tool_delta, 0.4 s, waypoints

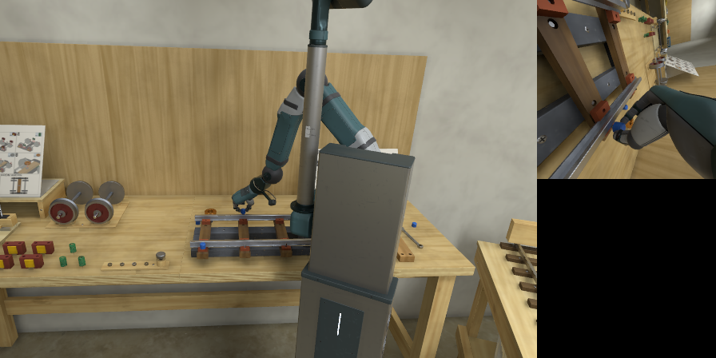R -77 687 1388, 0 84 54, -99 7 -11, 6, tips 15 31 124, 16 60 125, 7 45 63. Base. Camera 781, 1 37 93, 100 -4 0

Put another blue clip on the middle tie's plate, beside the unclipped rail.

R502501504501501499494t501513496i502488496m500500500 B500500500
